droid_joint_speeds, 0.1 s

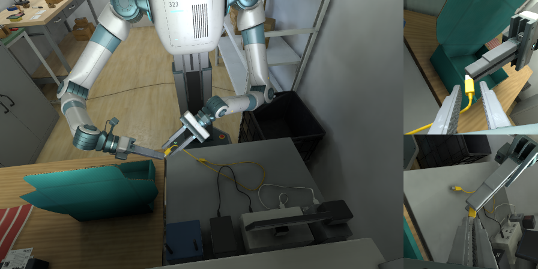R joints 27 47 -34 100 101 -70 -128, 540 -187 167, 0 81 -59, 46 52 72, 7. L joints 20 14 -50 113 37 -50 41, 512 -155 163, 36 -82 -44, -44 -57 69, 34. Torso joints 804. Base. Camera 1012 -55 788, -67 5 -74, 13 99 -5

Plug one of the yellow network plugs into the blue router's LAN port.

[0.00, 0.00, 0.00, 0.00, 0.00, 0.00, 0.00, 1.00, -0.01, -0.02, 0.01, -0.01, -0.04, -0.01, 0.02, 0.74, 0.000, 0.000, 0.000, 0.00]
